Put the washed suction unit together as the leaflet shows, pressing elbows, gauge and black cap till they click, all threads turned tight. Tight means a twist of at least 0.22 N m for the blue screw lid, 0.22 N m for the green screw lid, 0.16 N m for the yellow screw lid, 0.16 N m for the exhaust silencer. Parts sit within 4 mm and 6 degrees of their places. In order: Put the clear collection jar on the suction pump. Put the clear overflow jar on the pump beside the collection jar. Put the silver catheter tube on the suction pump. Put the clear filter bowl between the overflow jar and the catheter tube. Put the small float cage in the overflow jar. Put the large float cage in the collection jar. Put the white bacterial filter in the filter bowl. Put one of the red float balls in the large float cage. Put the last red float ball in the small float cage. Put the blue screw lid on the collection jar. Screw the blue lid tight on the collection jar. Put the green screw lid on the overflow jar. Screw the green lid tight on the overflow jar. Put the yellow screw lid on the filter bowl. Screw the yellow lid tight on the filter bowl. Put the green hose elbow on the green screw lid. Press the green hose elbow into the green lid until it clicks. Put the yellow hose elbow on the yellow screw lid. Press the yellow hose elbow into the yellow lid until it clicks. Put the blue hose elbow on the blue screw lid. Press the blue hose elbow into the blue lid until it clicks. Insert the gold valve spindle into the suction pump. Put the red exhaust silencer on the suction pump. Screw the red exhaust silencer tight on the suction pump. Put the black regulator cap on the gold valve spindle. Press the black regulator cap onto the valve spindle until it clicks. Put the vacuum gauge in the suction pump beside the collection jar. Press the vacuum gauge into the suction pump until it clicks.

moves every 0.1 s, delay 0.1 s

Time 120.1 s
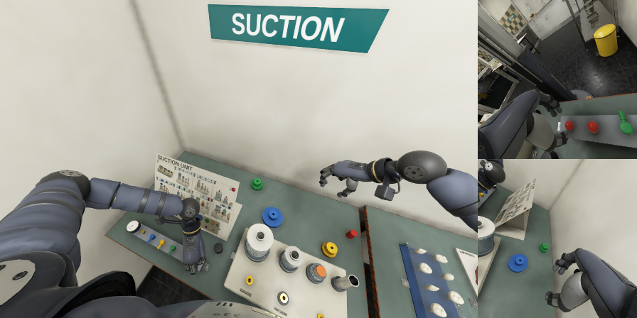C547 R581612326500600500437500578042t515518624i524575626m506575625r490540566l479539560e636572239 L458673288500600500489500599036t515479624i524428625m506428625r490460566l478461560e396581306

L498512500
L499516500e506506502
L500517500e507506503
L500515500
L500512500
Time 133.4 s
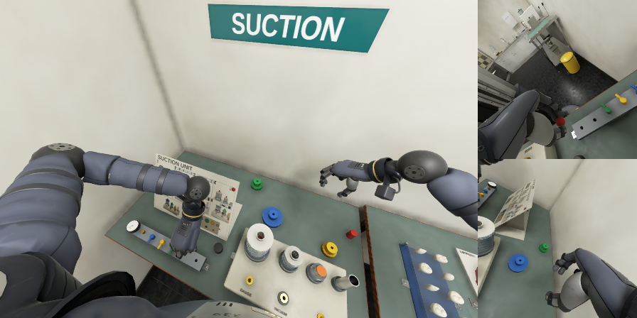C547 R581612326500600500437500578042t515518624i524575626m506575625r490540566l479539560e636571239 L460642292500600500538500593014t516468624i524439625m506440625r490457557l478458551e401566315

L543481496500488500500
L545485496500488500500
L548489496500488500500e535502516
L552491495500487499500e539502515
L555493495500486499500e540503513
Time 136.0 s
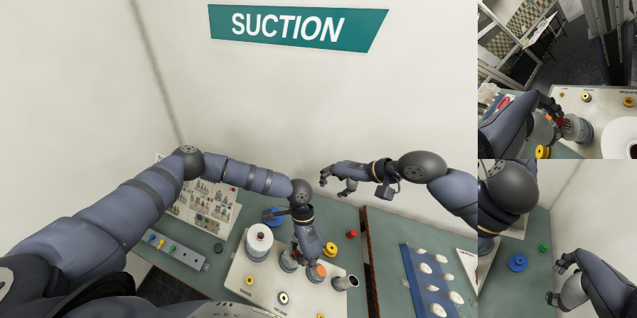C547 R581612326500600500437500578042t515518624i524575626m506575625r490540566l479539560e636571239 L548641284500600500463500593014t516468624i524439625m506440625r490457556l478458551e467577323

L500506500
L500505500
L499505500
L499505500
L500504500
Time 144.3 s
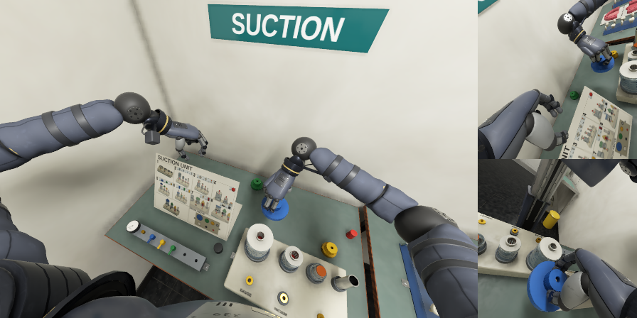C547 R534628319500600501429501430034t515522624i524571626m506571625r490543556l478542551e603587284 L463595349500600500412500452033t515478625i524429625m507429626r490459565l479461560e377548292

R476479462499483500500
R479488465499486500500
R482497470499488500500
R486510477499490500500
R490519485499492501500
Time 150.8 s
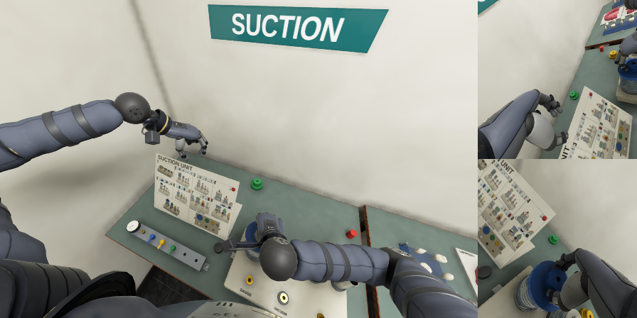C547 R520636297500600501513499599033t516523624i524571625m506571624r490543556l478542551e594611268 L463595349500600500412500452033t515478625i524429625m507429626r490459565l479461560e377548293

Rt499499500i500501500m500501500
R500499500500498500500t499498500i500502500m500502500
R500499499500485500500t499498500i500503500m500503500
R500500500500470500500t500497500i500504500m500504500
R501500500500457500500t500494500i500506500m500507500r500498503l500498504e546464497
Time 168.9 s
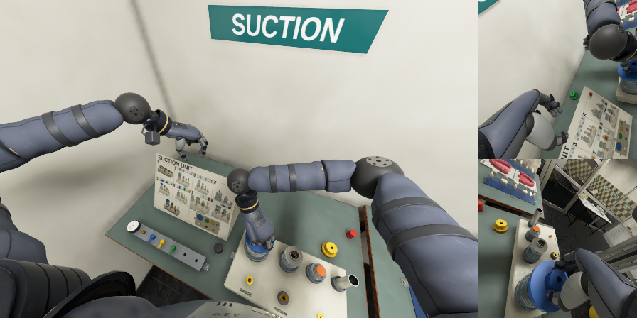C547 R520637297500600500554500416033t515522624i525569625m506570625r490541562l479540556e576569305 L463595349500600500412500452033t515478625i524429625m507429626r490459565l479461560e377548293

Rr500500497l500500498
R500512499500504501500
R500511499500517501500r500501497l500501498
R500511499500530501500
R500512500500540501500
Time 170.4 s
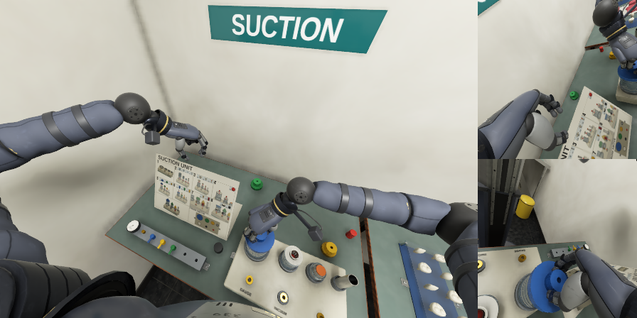C547 R519638297500600500403501476033t515522624i524569625m505570625r490542556l478542551e614577281 L463595349500600500412500452033t515478625i524429625m507429626r490459565l479461560e377548293

R501513500499548500500
R501513500499548500500
R501513500500548500500
R501513500500549500500
R502513500499549501500
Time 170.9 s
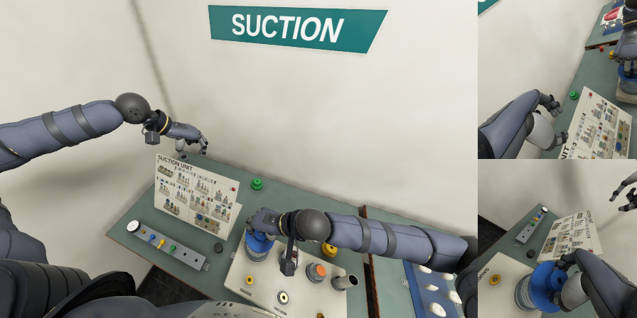C547 R519638297501600500419500559032t511522624i524568625m505571625r490542556l478542551e618587268 L463595349500600500412500452033t515478625i524429625m507429626r490459565l479461560e377548293

R502513501500549501500
R503512502500546500500
R504513502499541499500t514539485i496482494m500479492r499501500l500500499
R505513501499530499500
R505514501
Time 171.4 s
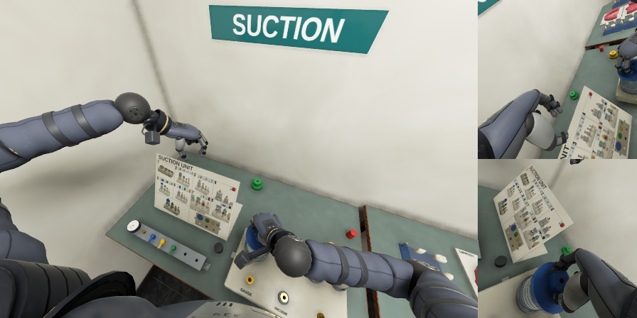C547 R519638297499600501485498599029t500524622i525565624m506572624r490543556l478542551e603609262 L463595349500600500412500452033t515478625i524429625m507429626r490459565l479461560e378548293

R506514500498505499500
hold
hold
hold
hold
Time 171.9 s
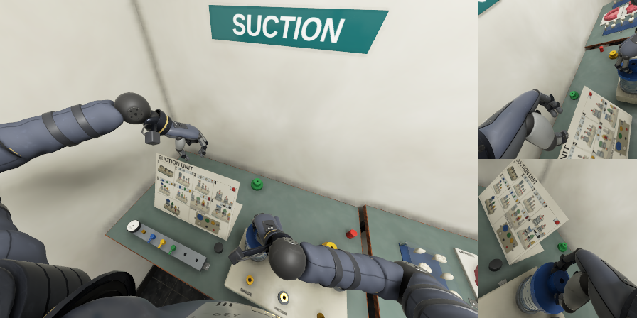C547 R519638297499600502491498600029t499524622i525565624m507572624r490543556l478542551e600612261 L463595349500600500412500452033t515478625i524429625m507429626r490459565l479461560e378548293

R506514500
hold
R502500502500500500500t515531491i497487496m499483495
R503499501498501499500t506512499i499495499m500493499
R505498500498502500500t498500500i500500499m500500499
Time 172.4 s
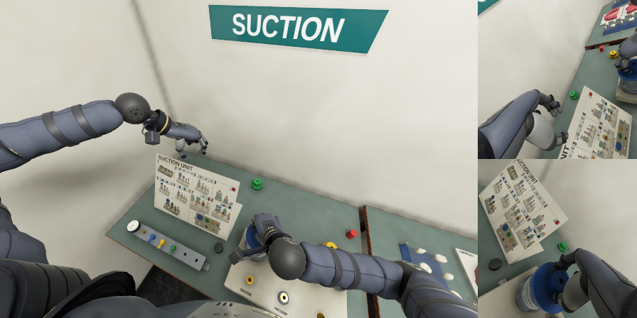C547 R519637297500600502490498600031t503523623i525566625m506572625r490543556l478542551e599612261 L463595349500600500412500452033t515478625i524429625m507429626r490459565l479461560e377548293

R504498498t497499499i500501499m500502499
Rt498499499i500503500m500503500
R500499500t499497499i500504500m500504500
Rt507489501i499512501m500511501r500500503l500499501
Rt511491502i499514501m500508501r500500504l501498505
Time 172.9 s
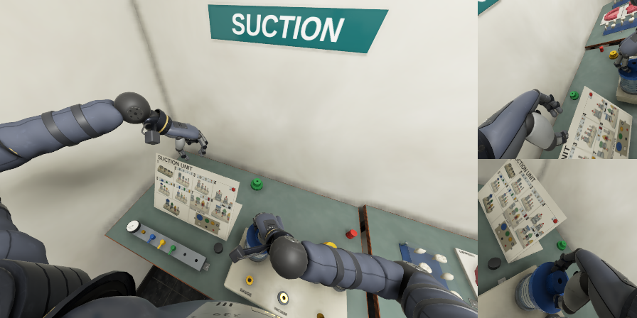C547 R520637297500600500492500600039t499519622i526570624m506576625r490543556l478542551e599612261 L463595349500600500412500452033t515478625i524429625m507429626r490459565l479461560e377548293

Rt512495502i498511500m500503500r501496505l501499504
Rt508500501i499503500m500497500r500498505l501499506
Rt505501501i499499500r500500503
R500499499t503500500i500499500m500499500r500501503l500499504
R500492500m500501500r500500502l500500502
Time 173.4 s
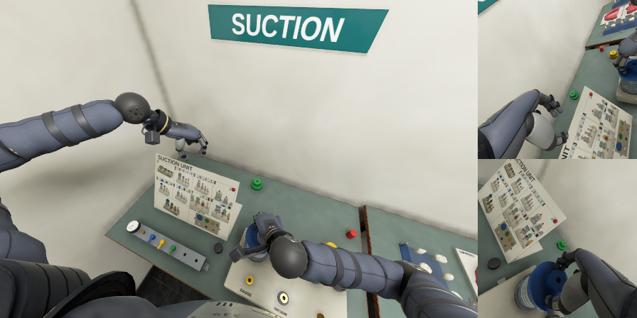C547 R520637297500600500492500600053t514512624i524581625m506580625r490541563l479539558e599612261 L463595349500600500412500452033t515478625i524429625m507429626r490459565l479461560e377548293

R500484500t501500500
R500479500r500499501
R500478500
R500481505500499500500r500500501
R500486513500497500500e500491514
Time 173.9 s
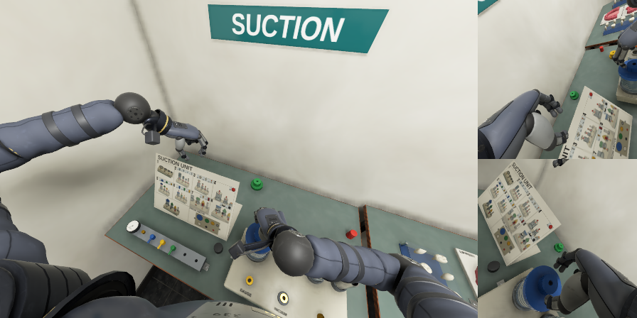C547 R520628297499600500492500600054t515512624i524581625m506581625r490540565l478539559e596612265 L463595349500600500412500452033t515478625i524429625m507429626r490459565l479461560e377548293

R500496526500494499500e507487512
R501505538500491499500e512485508
R502511547500488500500e515485505
R502515550500486501500e513486506
R501518552501485501500e509487507
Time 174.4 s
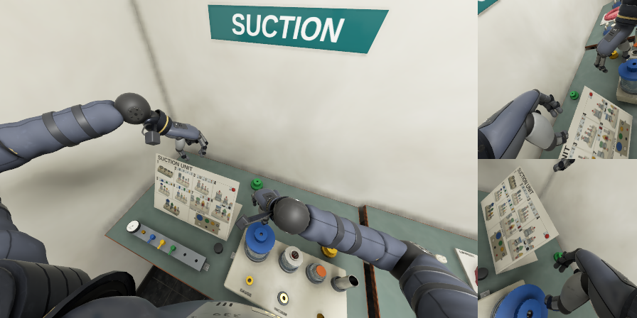C547 R520629315501600499476501597054t515512624i524581625m506581625r490540566l478539559e600605270 L463595349500600500412500452033t515478625i524429625m507429626r490459565l479461560e377548292

R501519552501485501500
R502520552501485500500
R502521552501485500500
R501520549501486500500
R501518544501488501500
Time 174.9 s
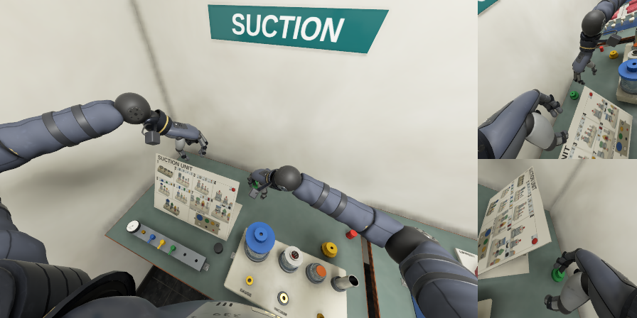C547 R521639343501600500451501587054t515512624i524581625m506581625r490540566l478539559e600599277 L463595349500600500412500452033t515478625i524429625m507429626r490459565l479461560e377548292

R501514534501492501500
R501510523501495500500
R500506512501497500500
hold
hold
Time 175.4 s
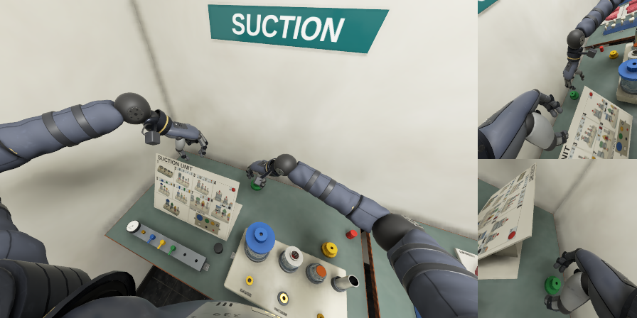C547 R521644356500600500441500581054t515512624i524581625m506581625r490540566l478539559e595596283 L463595349500600500412500452033t515478625i524429625m507429626r490459565l479461560e377548292

hold
hold
R500504500e501502501 L500504500e500505500
R500512500e501510501 L500512500e500512500
R500520500e500518500 L500520500e500519500
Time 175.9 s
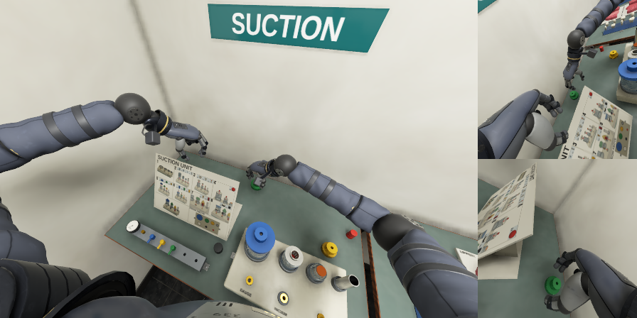C547 R521645356500600501441500581054t515512624i524581625m506581625r490540566l478539559e595596283 L463595349500600500412500452033t515478625i524429625m507429626r490459565l479461560e377548293

R500525500e499522499 L500524500e500521500
R500524500e499521500 L500523500e500521500
R500522499e500521500 L500521500e500520500
R500519500e500521500 L500520500e500520500
R501517500e501520501 L500518499e500520500
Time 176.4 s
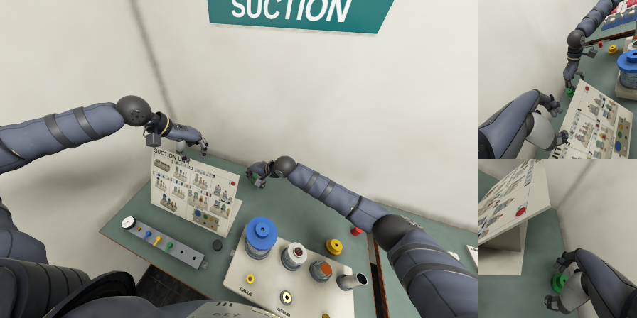C547 R521646356500600500441500581054t515512624i524581625m506581625r490540566l478539559e595597283 L463597349500600500412500452033t515478625i524429625m507429626r490459565l479461560e377549292

R500511500e501515501 L501511500e500517500
hold
L500500500
hold
hold
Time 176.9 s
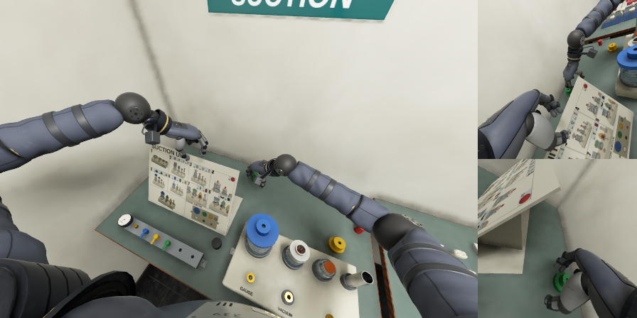C547 R521644356500600500441500581054t515512624i524581625m506581625r490540566l478539559e595596283 L463595349500600500412500452033t515478625i524429625m507429626r490459565l479461560e377549293

hold
R503503511
R507505523
R510508535
R511512542
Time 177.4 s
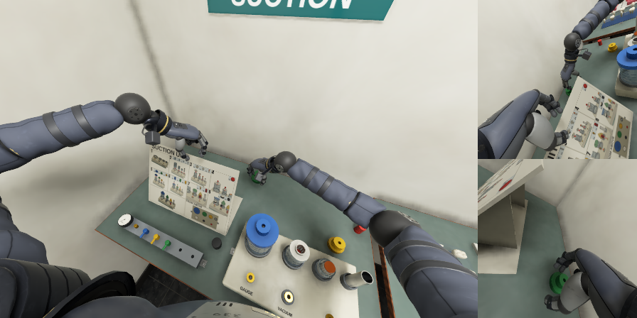C547 R523646363500600500441500581054t515512624i524581625m506581625r490540566l478539559e593595285 L463595349500600500412500452033t515478625i524429625m507429626r490459565l479461560e377549293

R512515544
R511517540
R508517528 L500500499
R504515516
R502509506
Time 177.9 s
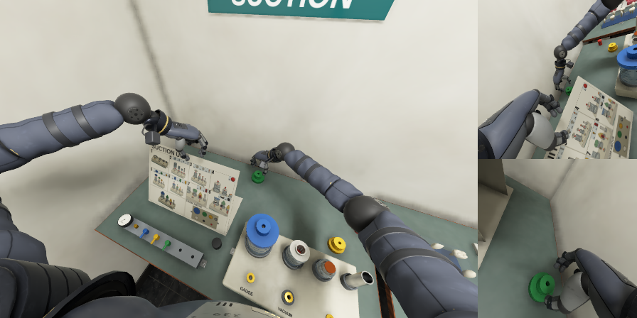C547 R528654382500600500441500580054t515512624i524581625m506581625r490540566l478539559e580592293 L463595349500600500412500452033t515478625i524429625m507429626r490459565l479461560e377549292

R501503501
R501501500
hold
hold
hold
R500507498
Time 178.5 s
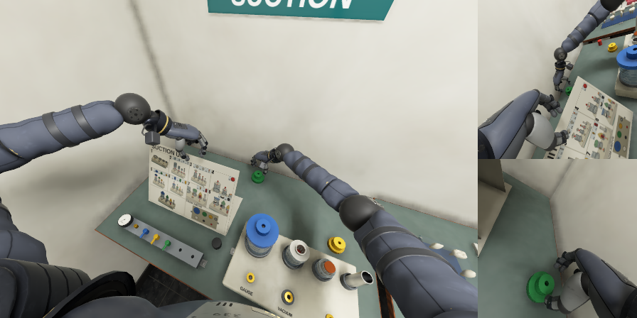C547 R529656383500600500441500581054t515512624i524581625m506581625r490540566l478539559e577593294 L463595349500600500412500452033t515478625i524429625m507429626r490459565l479461560e377549292

R499514497
R499518498
R499517500
R500516500
R500513500
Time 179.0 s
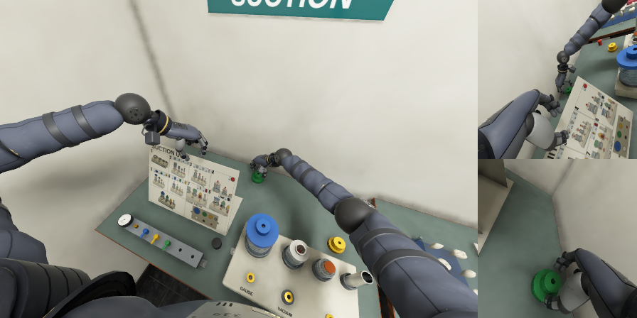C547 R528663382500600500441500581054t515512624i524581625m506581625r490540566l478539559e574595293 L463595349500600500412500452033t515478625i524429625m507429626r490459565l479461560e377549292

R500507499
hold
R501500500
hold
Rt500504500i500496500m500496500
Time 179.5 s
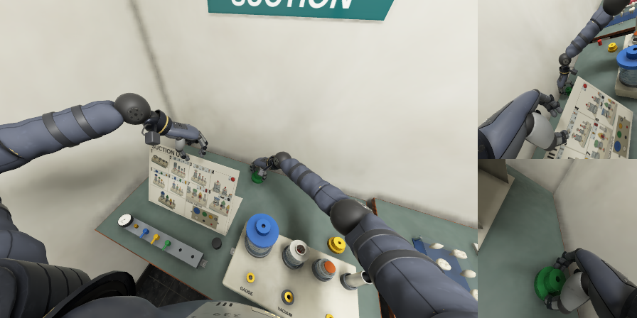C547 R528667382500600500441500581054t515512624i524581625m506581625r490540566l478539559e572596293 L463595349500600500412500452033t515478625i524429625m507429626r490459565l479461560e377549292

Rt500505500i500495500m500495500
Rt500505500i500495500m500495500
Rt500504500i500495500m500495500
Rt500504500i500496500m500495500
Rt500504500i500496500m500495500
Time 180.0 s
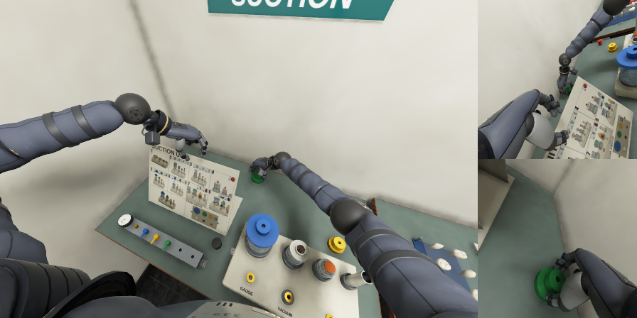C547 R528667382500600500441500581041t515518624i524575625m506574625r490540566l478539559e572596293 L463595349500600500412500452033t515478625i524429625m507429626r490459565l479461560e377549292

Rt500504500i500496500m500495500
Rt500499500i500496500m500500499
Rt500501499i500501500m500499499
Rt500509499i499498500m500496499r500500499l501500499
Rt501518497i499495499m500492498r500500497l501500497
Rt502521495i499490498m500490497
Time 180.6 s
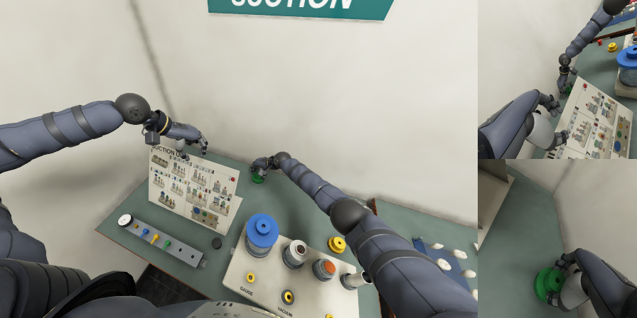C547 R528667382500600500441500581037t515520624i524572625m506572625r490540566l479539559e572596293 L463595349500600500412500452033t515478625i524429625m507429626r490459565l479461560e377549292

R500499500m499489497r500500497l501500497
R500493500t501520495i499489498m499488497r500500497l501500498
R500485500l500500498
R500474499500497500500m500488496r500500497l500500498
R501465498499494500500e518487504
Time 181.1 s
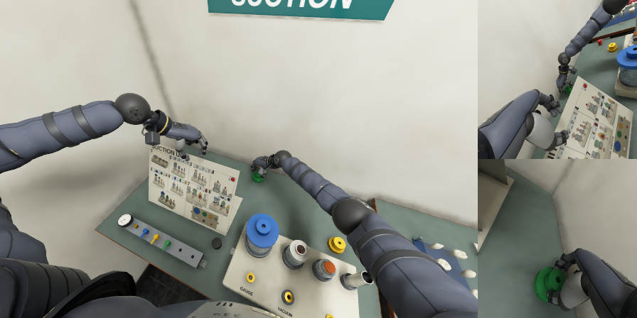C547 R529664382500600500441500581034t515522624i524571625m506571626r490540561l479539555e574595293 L463595349500600500412500452033t515478625i524429625m507429626r490459565l479461560e377549292

R502456496499491500500r500501497l500501498e522483504
R502449493500489500500e523482503
R503445490500487500500e522481502
R504445487499487500500r500501498l500501499e521480501
R504446485499486500500e519480501
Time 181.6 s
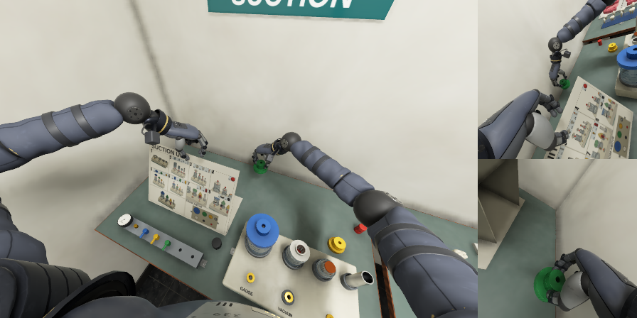C547 R529639379500600500428500569034t515522624i524571625m506571625r490541558l479540552e585587294 L463595349500600500412500452033t515478625i524429625m507429626r490459565l479461560e377548292

R505446484500486500500e518480501
R506447482500486500500r499501499l500501499e517479501
R506447480499486501500
R506447479499486501500
R507449478499487500500
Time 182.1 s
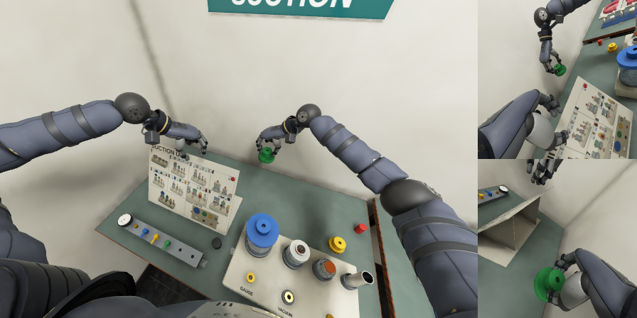C547 R532610370500600501413500549034t515522624i524571625m506571625r490542556l478542551e595576294 L463595349500600500412500452033t515478625i524429625m507429626r490459565l479461560e377548292

R507452479499488500500
R506457480499490500500
R505467484500492500500
R503477490500495500500
R501489495
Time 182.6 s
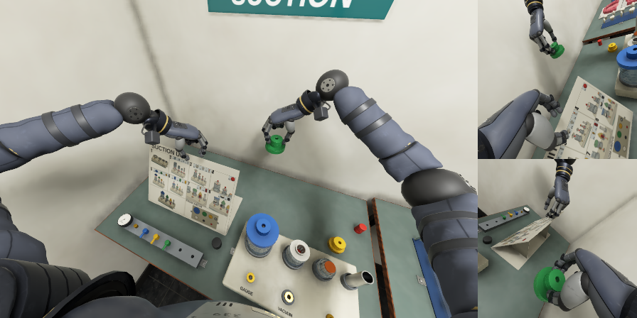C547 R535587359500600501405500530034t515522624i525571625m506570625r490542556l478542551e601567294 L463595349500600500412500452033t515478625i524429625m507429626r490459565l479461560e377548292

hold
R500500500
hold
B500500501
B498500507
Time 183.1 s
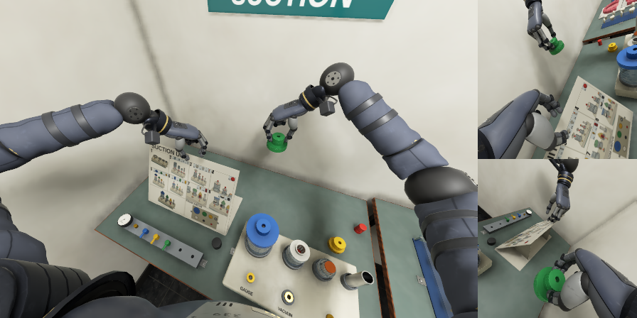C547 R536584358500600500404500529034t515522624i525571625m506570625r490542556l478542551e601565294 L463595349500600500412500452033t515478625i524429625m507429626r490459565l479461560e377548292

B495500518
B491500532
R497498499500499500500 L497499498500499500500 B488500545
B484499556
B482499564
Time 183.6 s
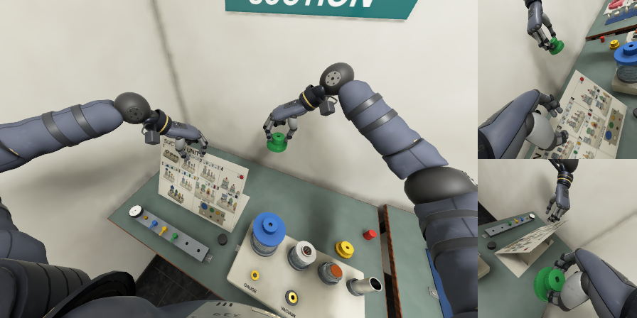C547 R535584358500600500404500528034t515522624i525571625m506570625r490542556l478542551e600565294 L463595349500600500412499452033t515478625i524429625m507429626r490459565l479461560e377548292

B480499569
R500500499 B479499573
R500500499 L500500499 B479498576
B479498577
B479498573
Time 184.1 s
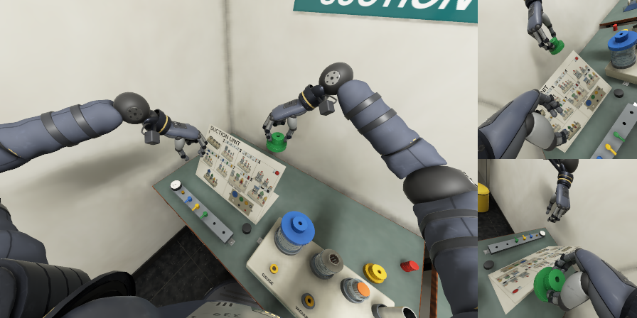C547 R535584358500600500404500528034t515522624i525571625m506570625r490542556l478542551e598565296 L463595349500600500412500452033t515478625i524429625m507429626r490459565l479461560e374548287

B481499566
B483499558
R503500500 L503499500 B486499550
B489499539
L502500501 B493499527
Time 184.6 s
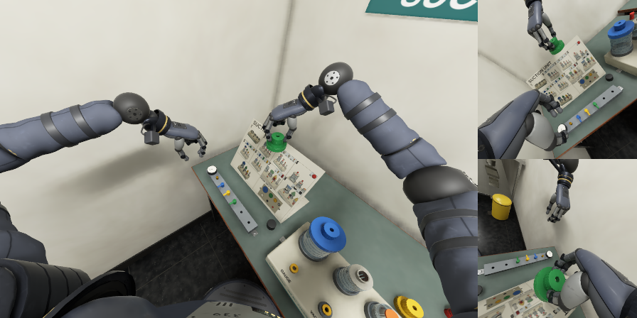C547 R535584358500600500404500528034t515522624i525571625m506570625r490542556l478542551e600565295 L463595349500600500412500452033t515478625i524429625m507429626r490459565l479461560e377549292

R502500501 B496500513
R503500500 B498500500
L503500501 B496500486
R502500500 B492500473
R502500499500501500500 B488500459
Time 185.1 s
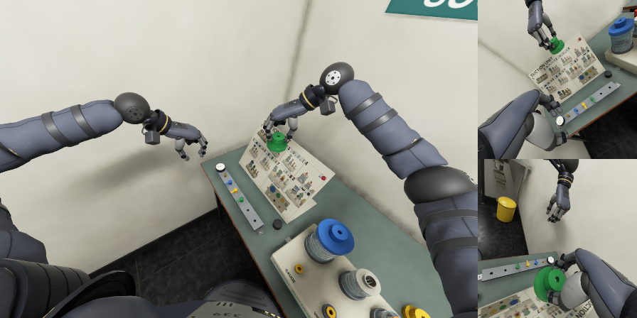C547 R536584358500600500404500528034t515522624i525571625m506570625r490542556l478542551e601565294 L463595349500600500412500452033t515478625i524429625m507429626r490459565l479461560e377548292

L501499498 B485500448
R502499497 B482501438
L502499499500501500500 B480501430
B479501425
B478501423
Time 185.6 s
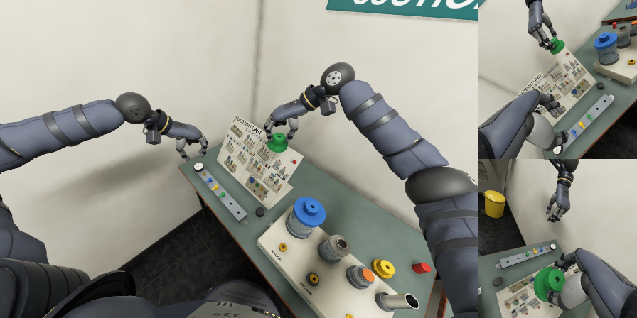C547 R536584358500600500404500529034t515522624i525571625m506570625r490542556l478542551e601565294 L464595349500600500412500452033t515478625i524429625m507429626r490459565l479461560e377548293

Ri497489497r500501500 B478501423
L499500500 B478501425
B480501429
B482501436
B485501447
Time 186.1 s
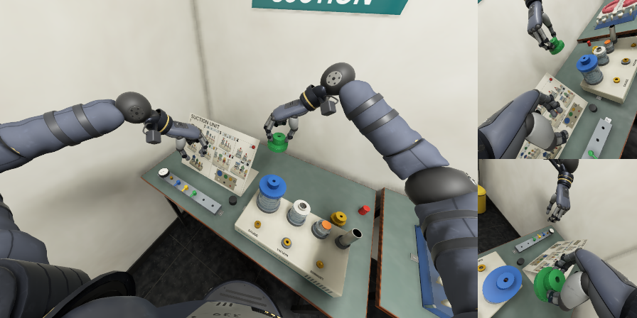C547 R536584358500600500404500529034t515522624i524571625m506570625r490543556l478542551e603566291 L464595349500600500412500452033t515478625i524429625m507429626r490459565l479461560e379549295

R499500501 L499500500 B488501459
B492500472
R498500501 L498500500 B496500486
R497500501 L497501501
L498501501
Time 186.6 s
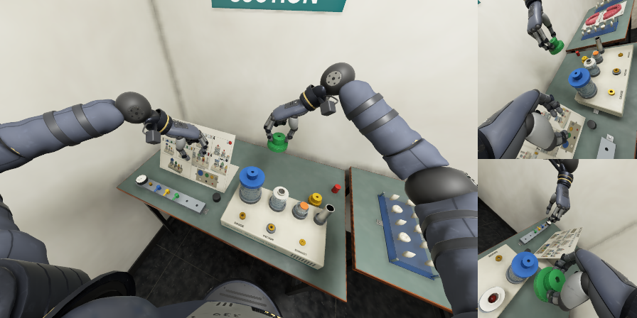C547 R536584358500600500404500529034t515522624i524571625m506570625r490543556l478542551e601566295 L463595349500600500412500452033t515478625i524429625m507429626r490459565l479461560e377549293

hold
hold
hold
hold
hold
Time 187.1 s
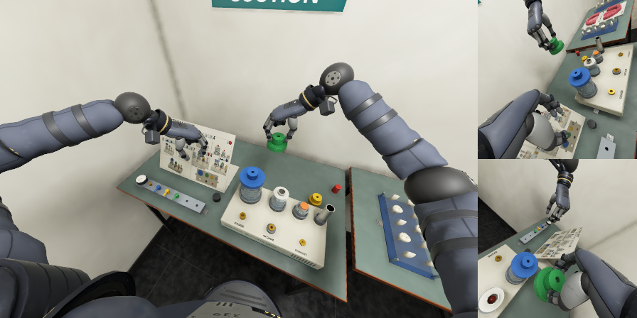C547 R536584358500600500404500529034t515522624i524571625m506570625r490543556l478542551e601566294 L463595349500600500412500452033t515478625i524429625m507429626r490459565l479461560e377549293

R500501499
R502506494500497500500
R504513488500493500500
R506520483500489500500
R507524480500487500500
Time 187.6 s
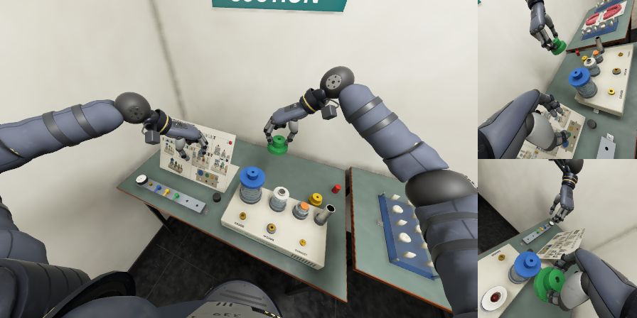C547 R536587356500600500403500524034t515522624i524571625m506570625r490543556l478542551e602568293 L463595349500600500412500453033t515478625i524429625m507429626r490459565l479461560e377549293

R507526479500485500500
R507527478500484500500
R507527478499483500500
R507527479499483500500
R506527480500484500500
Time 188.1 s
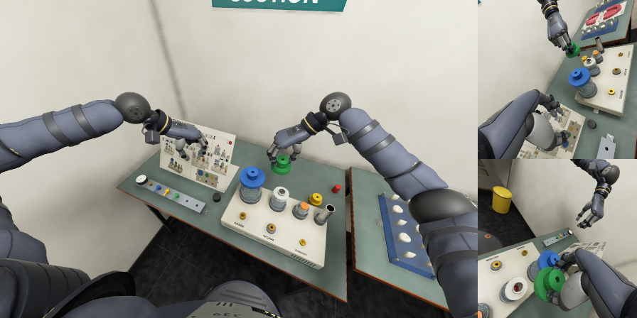C547 R540601344500600500400500496034t515522624i524571625m506570625r490543556l478542551e606576287 L463595349500600500412500453033t515478625i524429625m507429626r490459565l479461560e377549293

R507529480500484500500
R506529483499485500500
R504528486499487500500
R502524492500492500500
R501518497
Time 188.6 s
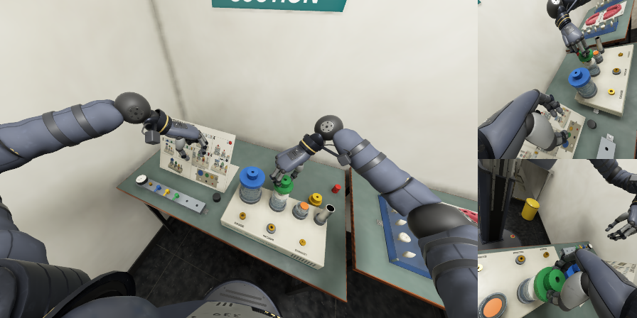C547 R543616335500600500405500468034t515522624i524571625m506570625r490543556l478542551e607583283 L463595349500600500412500452033t515478625i524429625m507429626r490459565l479461560e377549293

R501509499500499500500e501500499
hold
R500499500
hold
hold
hold
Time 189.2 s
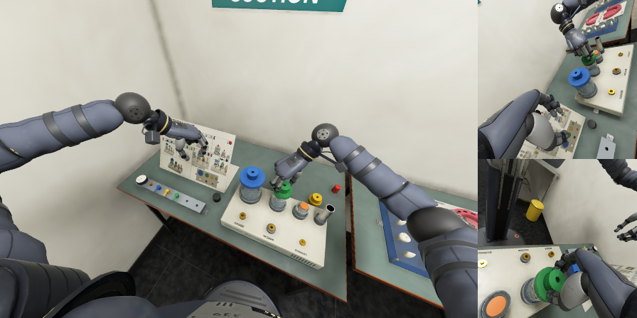C547 R543621334500600500406500465034t515522624i524571625m506570625r490543556l478542551e607585282 L463595349500600500412500452033t515478625i524429625m507429626r490459565l479461560e377549293

R500501500
R500503501
R499505502t500519495m501489496
R499505501
R500506500
R501506500
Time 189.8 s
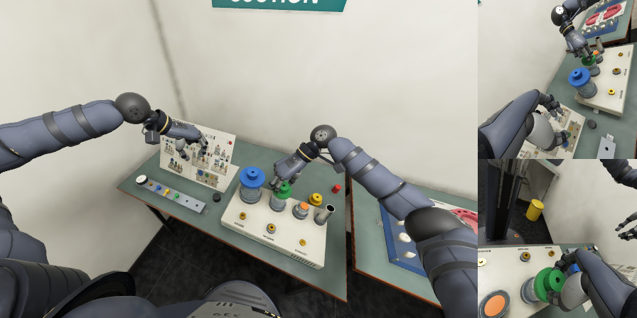C547 R543623334500600500406500465034t514521624i524570625m507570625r490543556l478542551e607585282 L463595349500600500412500452033t515478625i524429625m507429626r490459565l479461560e377549293

R501505500t502521496i498491498
R500505500
R500506500
R500506500
R500504500
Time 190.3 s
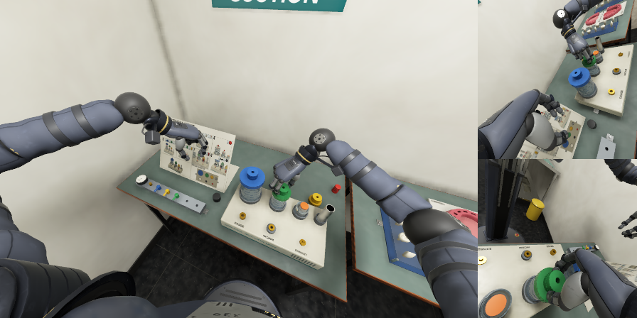C547 R543626334500600500406500465034t514521625i523570625m507570625r490543556l478542551e606587281 L463595349500600500412500452033t515478625i524429625m507429626r490459565l479461560e377549293

R500503500
hold
hold
R500500501
hold
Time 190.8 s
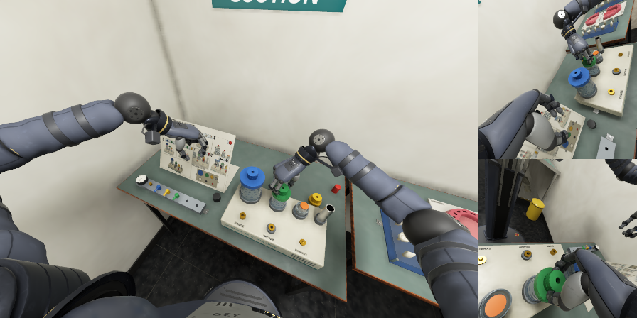C547 R543627335500600500406500465034t514521625i523570625m507570625r490543556l478542551e606587281 L463595349500600500412500452033t515478625i524429625m507429626r490459565l479461560e377549293

hold
hold
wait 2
R500502500500507500500t503526493i499489497m499488496
R501505500500520500500t503527493m499487496
R501506499500532500500t503527492
